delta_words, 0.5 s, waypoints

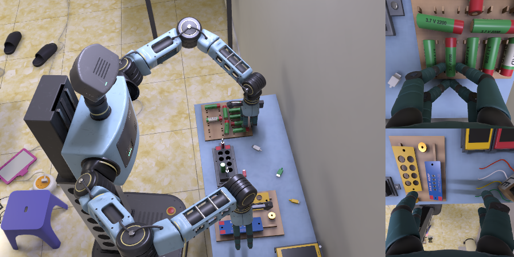R 35 1257 566, 0 100 0, 8 0 -100, 112, tips 19 -66 131, 19 66 131, -19 66 131, -19 -66 131. L 94 1391 1065, -9 100 -1, -7 0 100, 12, tips 19 16 130, 19 -13 129, -19 -5 130, -19 5 130. Base. Camera 1411, -7 80 60, 100 9 0

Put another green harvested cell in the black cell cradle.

R right 0t500500500i500500500m500500500r500500500 L left 5 up 30 near 18 tipnear 7 cw 7 tipright 4 close 12t500483493i500524487m500524485r500476485 B500500500
